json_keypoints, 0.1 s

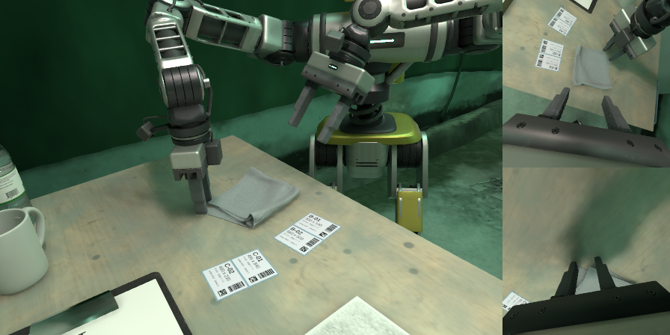R 487 -312 913, 0 0 -100, -99 -14 0, 32. L 397 -126 1017, 33 -48 -82, -61 -77 20, 60. Camera 1009 -69 1255, -86 -24 -45, -22 97 -10
{"right": {"points": [486.5, -312.1, 1033.4, 512.2, -308.3, 913.5, 461.2, -315.8, 913.4]}, "left": {"points": [358.0, -69.4, 1114.6, 372.6, -157.3, 1024.8, 421.6, -95.7, 1008.5]}}

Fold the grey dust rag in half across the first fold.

{"right": {"points": [489.6, -313.0, 1030.4, 510.3, -309.6, 910.5, 469.2, -316.3, 910.4]}, "left": {"points": [358.9, -70.0, 1114.7, 373.5, -157.9, 1024.8, 422.5, -96.2, 1008.5]}}
